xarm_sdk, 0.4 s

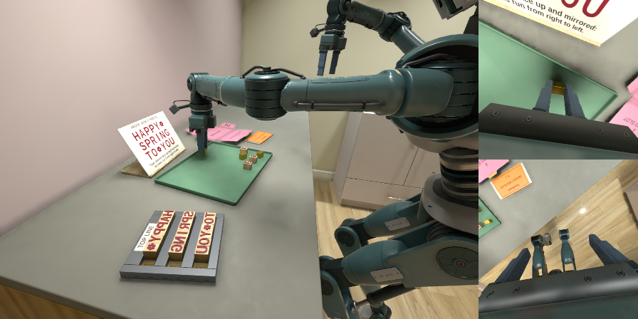R 394 -136 277, 0 0 -100, 0 -100 0, 110. L 601 316 37, 0 0 -100, 52 -85 0, 23. Base. Camera 60 784 338, 57 -70 -43, -77 -64 3
right.set_servo_cartesian([393.8, -135.5, 276.8, 180.0, 0.0, 0.0])
right.set_gripper_position(850)
left.set_servo_cartesian([601.2, 315.8, 37.3, 180.0, 0.0, 31.4])
left.set_gripper_position(176)
base.move(0.0, 0.0, 0.0)

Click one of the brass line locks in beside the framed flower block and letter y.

right.set_servo_cartesian([393.7, -135.6, 276.8, 180.0, 0.0, 0.0])
left.set_servo_cartesian([572.1, 356.5, 70.2, 180.0, -0.2, 42.4])
left.set_gripper_position(91)
base.move(-0.2, -0.1, 0.0)
